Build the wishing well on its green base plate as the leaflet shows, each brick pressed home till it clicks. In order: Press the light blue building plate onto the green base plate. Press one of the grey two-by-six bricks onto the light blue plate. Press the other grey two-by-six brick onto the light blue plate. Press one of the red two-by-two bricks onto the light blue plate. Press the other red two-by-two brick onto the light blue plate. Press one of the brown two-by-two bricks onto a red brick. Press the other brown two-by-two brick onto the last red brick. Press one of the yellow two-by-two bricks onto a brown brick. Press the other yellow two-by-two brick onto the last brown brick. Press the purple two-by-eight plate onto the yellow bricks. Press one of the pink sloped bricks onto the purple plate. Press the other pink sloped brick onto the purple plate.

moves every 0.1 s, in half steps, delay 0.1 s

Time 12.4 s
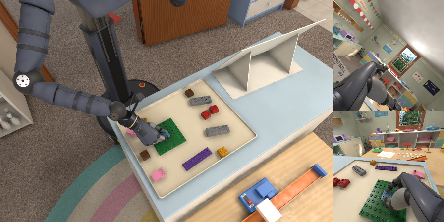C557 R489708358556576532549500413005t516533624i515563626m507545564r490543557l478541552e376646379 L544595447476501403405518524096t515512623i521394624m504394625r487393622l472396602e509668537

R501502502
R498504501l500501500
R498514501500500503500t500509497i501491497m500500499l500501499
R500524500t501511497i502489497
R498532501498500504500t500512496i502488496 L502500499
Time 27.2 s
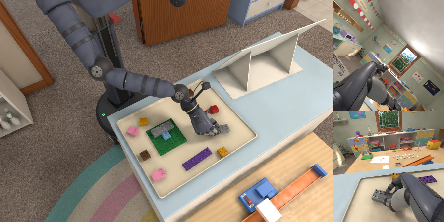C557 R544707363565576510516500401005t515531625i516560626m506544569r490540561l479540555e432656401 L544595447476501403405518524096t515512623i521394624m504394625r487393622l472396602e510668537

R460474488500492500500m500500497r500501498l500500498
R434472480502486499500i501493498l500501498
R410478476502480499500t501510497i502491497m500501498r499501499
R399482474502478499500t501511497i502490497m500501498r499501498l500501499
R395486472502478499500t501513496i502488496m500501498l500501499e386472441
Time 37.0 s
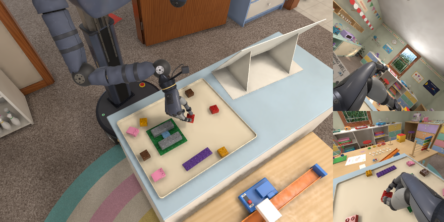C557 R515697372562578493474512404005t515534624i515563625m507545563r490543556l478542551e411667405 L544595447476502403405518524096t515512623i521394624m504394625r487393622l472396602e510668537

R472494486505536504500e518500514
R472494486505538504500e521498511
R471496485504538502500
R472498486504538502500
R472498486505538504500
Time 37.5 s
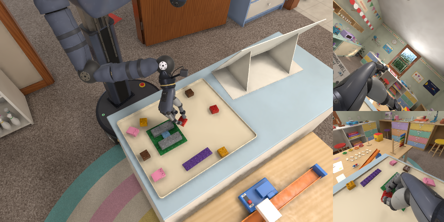C557 R506696368555580475442515420005t515534624i515563625m507545563r490543556l478542551e416668409 L544595447476502403405518524096t515512623i521394624m504394625r487393622l472396602e509668537

R473498488505536504500
R475500487504534502500t501513496i502487496
R477504487504532502500t500508497i501491497
R483506491504526502500t500506498i501493498
R487508493502518503500m500500501r500500501
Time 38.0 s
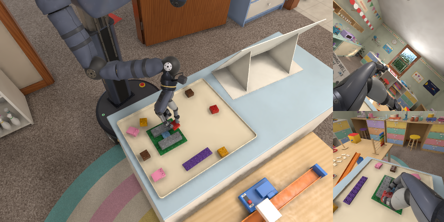C557 R499696364543582463419517444005t515534624i515563625m507545563r490543556l478542551e422667413 L544595447476502403405518524096t515512623i521394624m504394625r487393622l472396602e510668537

R492510496501512502500l501499501
R495510496r500499501
R496506498500502500500
hold
hold
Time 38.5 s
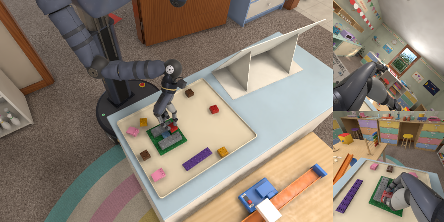C557 R497698363539583461415517450005t515534624i515563625m507545564r490542557l479541552e424667414 L544595447476501403405518524096t515512623i521394624m504394625r487393622l472396602e510668537

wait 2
R501508502498500501500e501498494
R503514500
R504510495498502501500
R505502494
R503500498499500498500
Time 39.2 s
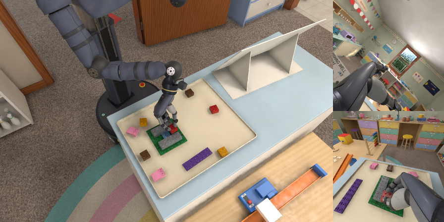C557 R497700363538583459414515451005t515534624i515563625m507545564r490542557l479541552e424667414 L544595447476502403405518524096t515512623i521394624m504394625r487393622l472396602e510668537

R498502501495498496500
R495504506485500491500
R495506509479502489500
R502512509480504500500t500508498i501492498
R508514507484506515500r500501499
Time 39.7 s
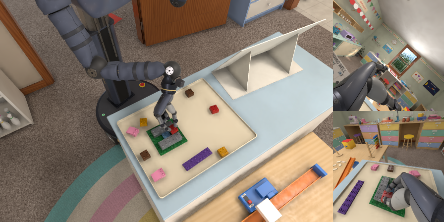C557 R497701363542577451415515449005t515534624i515563625m507545564r490542557l479541552e421669416 L544595447476502403405518524096t515512623i521394624m504394625r487393622l472396602e510668537

R509516505489504519500
R506516505493502513500
R500512503495500506500
R494504499
R493502498
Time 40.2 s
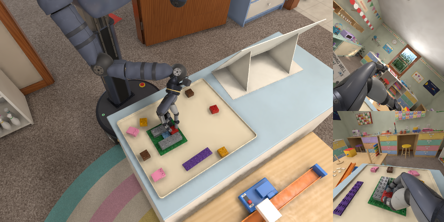C557 R499705364532575443413500451005t515534624i515563625m507545564r490543557l479541552e427667417 L544595447476501403405518524096t515512623i521394624m504394625r487393622l472396602e510668537

hold
hold
R500504500m500500499l500501499
R501514502503500500500e502496493
R501524502504500502500t501509497i502491497e505494491
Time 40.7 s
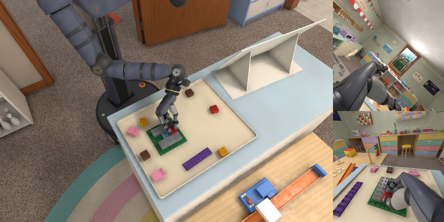C557 R498705364532575442413500451005t515534624i515563625m507545564r490543557l479541552e427667417 L544595447476501403405518524096t515512623i521394624m504394625r487393622l472396602e510668537

R500532500t500510497i501489497
R502534499504500502500t500512496i501488496
R502536499t499513496i501486496
Rt500515495i502484495
Ri501484495
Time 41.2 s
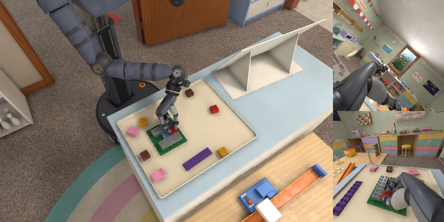C557 R498706364532575442413499451005t517534624i517564625m507545563r490543556l478542551e428666416 L543595448476501403405519524096t515512623i521394624m504394625r487393622l472396602e509668537

hold
hold
R500516500504500502500t499512496i501486496m500500501l500500501
R501500502503500500500t498500499i499497499m499499505r500498504
R501496502502500499500t497487500i498509500m499501507r500496505l500499504
R501492502t497482500i498513500m500499509r500498505l501498505
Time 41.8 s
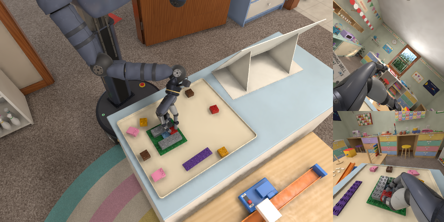C557 R498706364531576442413499451004t517534624i517564625m507544565r490543557l478542552e427666416 L544595447476502403405518524096t515512623i521394624m504394625r487393622l472396602e509668537

R502488503502498499500t499482500i499515500
R506484505500494500500t500491500i500507500m500499504r500500502l500499502
R513486507500486500500t500497500r500500502l500500502
R517488509500478500500i500499500r500500502l500500502
R523486513500472500500t500501500r500500502
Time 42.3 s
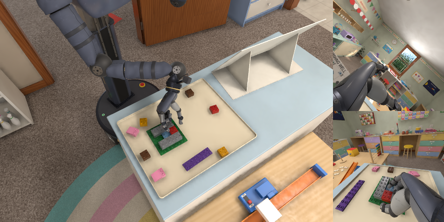C557 R500703366535576445416500446030t515516624i515578625m506543574r490540563l478540557e426667416 L544595447476501403405518524096t515512623i521394624m504394625r487393622l472396602e510668537

R526486518500466500500r500500502l500500501e479502483
R529488518500464500500e478502482
R532490518500464500500l500499501e482502483
R532492518500464500500
R532490518500464500500
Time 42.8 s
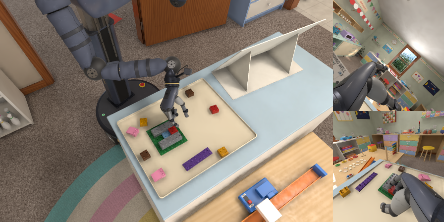C557 R508700370550576458436499423029t515516624i515577625m506544574r490540566l478540559e421668412 L544595447476501403405518524096t515512623i521394624m504394625r487393622l472396602e510668537

R532492518500464500500l501500500
R533492517500466500500
R532494516500466500500
R533494517500464500500
R533494517500464500500e491490472
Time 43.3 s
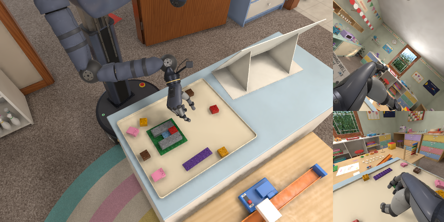C557 R518698376560576477465499406029t515516624i515577625m506544574r490540566l479539559e417667408 L544595447476501403405518524096t515512623i521394624m504394625r487393622l472396602e510668537

R533494517502464499500e494486472
R532498516503464500500e494488476
R533498517501464502500e498486478
R533498517500464500500e502486476
R533500517500466500500e504484476
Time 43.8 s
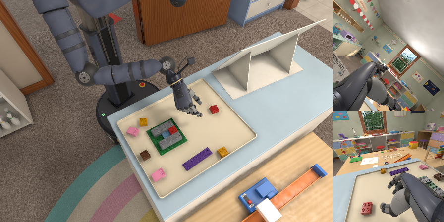C557 R527697382564577499499500400029t515516624i515577625m506544574r490540566l479539559e416664402 L544595447476502403405518524096t515512623i521394624m504394625r487393622l472396602e510668537

R531502514500468500500
R527504512500472500500
R522506508500478500500
R516506508500482500500
R512506506502488499500
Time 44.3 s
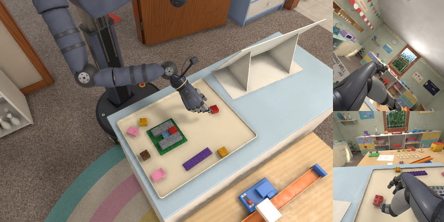C557 R535698386562577517527499404029t515516624i515577625m506544574r490540566l479539559e418660397 L544595447476502403405518524096t515512623i521394624m504394625r487393622l472396602e510668537

R507506502
R504504502
hold
hold
hold
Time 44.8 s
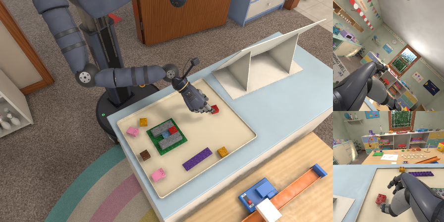C557 R537699387561576520532500405029t515516624i515577625m506544574r490540566l479539559e419659396 L544595447476501403405518524096t515512623i521394624m504394625r487393622l472396602e510668537

hold
R511516504t500505500i500495500
R525532509
R527534512i500495500
R522528508498500501500t500504500i500495500
R514520505i500495500
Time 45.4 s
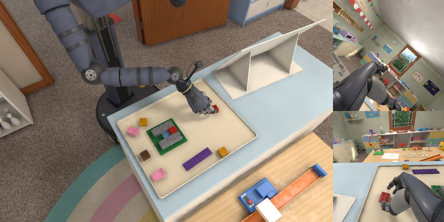C557 R542705389561577520532500405021t515521624i515572625m506543574r490540566l479539559e424660400 L544595447476502403405518524096t515512623i521394624m504394625r487393622l472396602e510668537

R510512503t500503500i500495500
Rt500504500i500495500
Ri500495500
Rt500504500i500495500
Rt500504500i500495500
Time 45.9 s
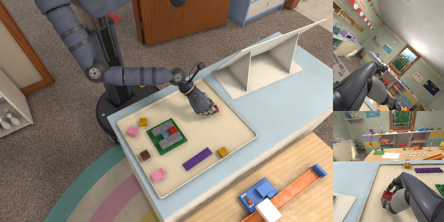C557 R544707390561577520532500405013t515526624i515565625m506543574r490540566l479539559e427660402 L544595447476502403405518524096t515512623i521394624m504394625r487393622l472396602e510668537

Rt499504500i500495500
Rt500504500i501495500
Rt500504500i501494500
Rt500501500i500498499
Rt500505498i500493497m500500499r500500499
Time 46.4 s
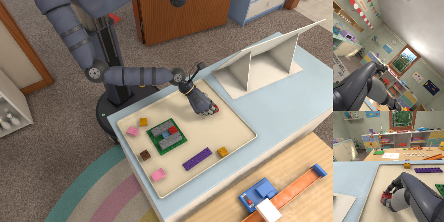C557 R544707390561577520532500405006t515530625i516559626m506543574r490540566l479539559e427660402 L544595447476501403405518524096t515512623i521394624m504394625r487393622l472396602e510668537

Rt501511497i502489496m500500497r500500497l500500497
Rt501514496i502486495
Rm500500497r500500497
Rt500507498i501492497m500500497r500500497l501501498
R496492498501502502500i501493498m500500497l501501498
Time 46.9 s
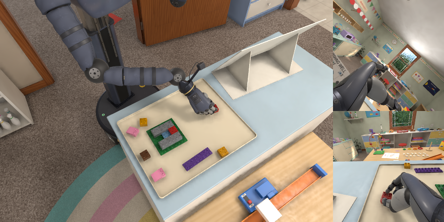C557 R544707390561577520532500405006t515530624i516559626m506544571r490540562l479539556e426660402 L544595447476501403405518524096t515512623i521394624m504394625r487393622l472396602e510668537

R491484495501504502500m500500497r500500497l500501498
R481478489502512499500m500500497l500500498e485502491
R468478484503522500500e481506495
R456478479504530502500m500500497r499501499l500501498e476512501
R450478475507534502500t501509498i502491497r499501499e475514504
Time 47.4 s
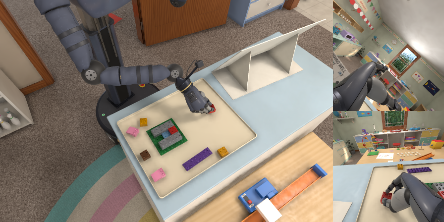C557 R538702386562577514520502402006t515530624i516559626m506544566r490540559l479540553e423660401 L544595447476501403405518524096t515512623i521394624m504394625r487393622l472396602e510668537

R448482472507534502500t501510497i502489496m500501498r500501498e475514504
R447484470504534502500t501512497i502488496m500501498r500501498l500501499e476512506
R445486472504536502500t501513496i502486495e481510507
R445488472505536504500t501515495i502485494r500501499e483510508
R444488470507536502500t501516495i502484494r500502499e485510507
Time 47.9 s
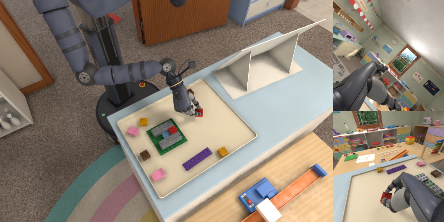C557 R523698378563578497486507401007t515530624i516559626m507545563r490542557l478542551e416664402 L544595447476502403405518524096t515512623i521394624m504394625r487393622l472396602e510668537

R444490470507536502500e486508505
R447492470504536502500t502516495e489506506
R447494470504536502500
R444494470505536504500
R445494472505536504500
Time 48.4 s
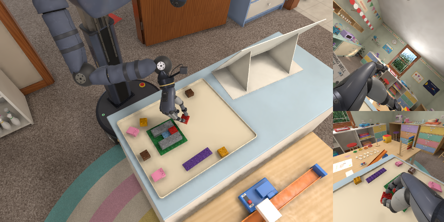C557 R508695369558579480454512412007t515530624i516559626m507545563r490543556l478542551e413666404 L544595447476501403405518524096t515512623i521394624m504394625r487393622l472396602e510668537

R447496470505536504500
R447498470507534502500e494500499
R446498469506534501500e495500496
R447500468504534502500t501514496i502487495e497502500
R452504474505532504500t501509498i502491497m500500499l500500499e500502503
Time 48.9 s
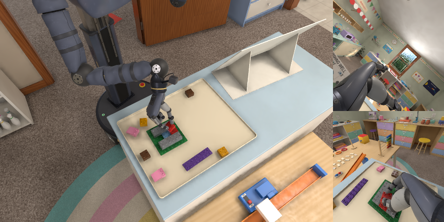C557 R492694360547582467427515433007t515530624i516559626m507545563r490543556l478542551e410667405 L544595447476502403405518524096t515512623i521394624m504394625r487393622l472396602e510668537

R457508477504528502500t500507499i501493498e501500502
R468510482502524503500m500500501l500499500
R476512486502518503500t501507498r500499501
R485512491503510500500l501500501
R492512496500506500500
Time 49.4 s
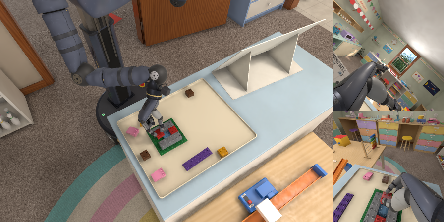C557 R482697355537584461414515451007t515530624i516559626m507545564r490543556l478541551e411667405 L544595447476502403405518524096t515512623i521394624m504394625r487393622l472396602e510668537

R496508498
R500502500
hold
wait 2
R503506500
R504512499
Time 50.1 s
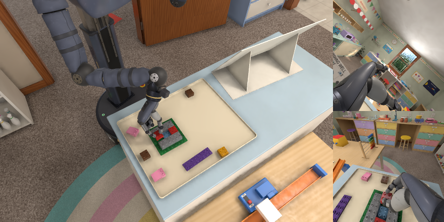C557 R482698354537584460413515453007t515530624i516559626m507545564r490542557l479542552e410668406 L544595447476502403405518524096t515512623i521394624m504394625r487393622l472396602e510668537

R505510496
R504502495
R500500497498500497500
R498502501495500496500
R496504505487500493500
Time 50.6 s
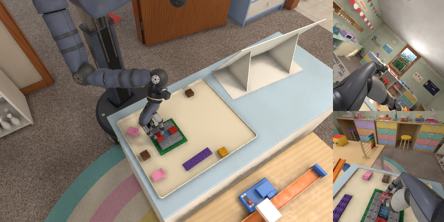C557 R483700353538583459413516453007t515530624i516559626m507545564r490542557l479542552e411668406 L544595447476502403405518524096t515512623i521394624m504394625r487393622l472396602e510668537

R496506508479502489500
R500512510480504500500
R506514508484506515500
R509516505488504517500
R506516505493502513500
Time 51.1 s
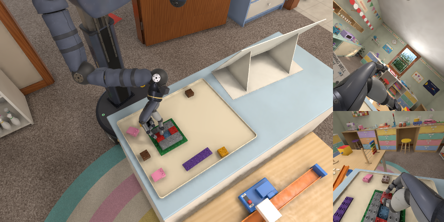C557 R483702355536576446412508453007t515530624i516559626m507545564r490542557l479542552e411669409 L544595447476502403405518524096t515512623i521394624m504394625r487393622l472396602e510668537

R502512503496500508500
R502504503
R502500503
R502500503
R501502502
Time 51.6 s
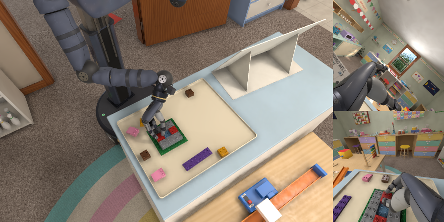C557 R484705356531576443412500453007t515530624i516559626m507545564r490542557l479542552e414669410 L544595447476502403405518524096t515512623i521394624m504394625r487393622l472396602e510668537

R500504500
R499512498e499498496
R496522498503500500500t500508498i501492497
R497528500504500502500t500509498i502490497
R499532498t500511497i502489496m500500499r500501499
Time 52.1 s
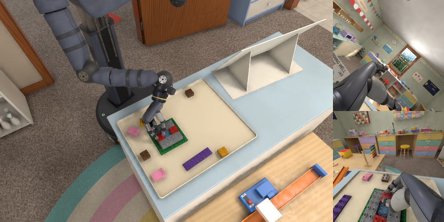C557 R484706356531576443412501453007t516530624i516559626m507545564r490542557l479542552e414669410 L544595447476501403405518524096t515512623i521394624m504394625r487393622l472396602e510668537

R499532498504500502500t499513497i501488496
R500530497t499515496i501486495l500500499
Rt499517495i501485494
hold
hold
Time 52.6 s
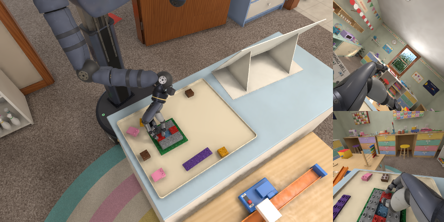C557 R484706356531576442412500453007t517529624i516558625m507545563r490543556l478542551e414669410 L543595448476501403405518524096t515512623i521394624m504394625r487393622l472396602e509668537

R500514500504500502500t500516495
R501498502501500502500t499510497i501493497m500500502r499499502l500499501
R501494502t499497500i500508500m500499503r500498506l501498505
R500492500t499488500i499517500m500499509r500498505l501498507
R497484500t499485500i499519500m500499506r500498507l501499506
R490478497t499489500i499512500r500499505
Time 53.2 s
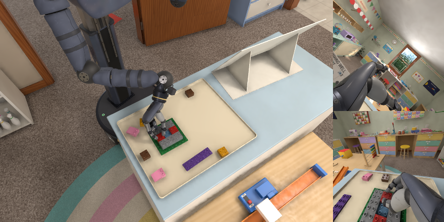C557 R484705356530576443412500453013t516526624i516566625m507544567r490541561l479540555e414669410 L544595447476502403405518524096t515512623i521394624m504394625r487393622l472396602e510668537

R475472484503496500500t500496500m500500504r500499503l500500502
R458470472503494500500r500500502
R445476464501492502500e443506488
R439484461501492502500
R447492465501494502500
